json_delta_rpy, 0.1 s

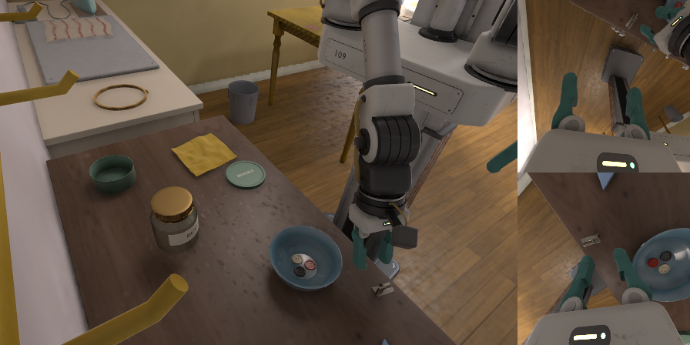R 437 214 65, 11 29 -95, 90 -44 -3, 28. L 335 314 245, 0 0 -100, 0 -100 0, 72. Camera 788 289 479, -54 -53 -66, -75 66 8

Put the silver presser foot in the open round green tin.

{"right": {"position": {"x": -0.1, "y": 8.9, "z": -2.9}, "rotation": {"roll": 0.3, "pitch": -0.4, "yaw": 1.0}}}
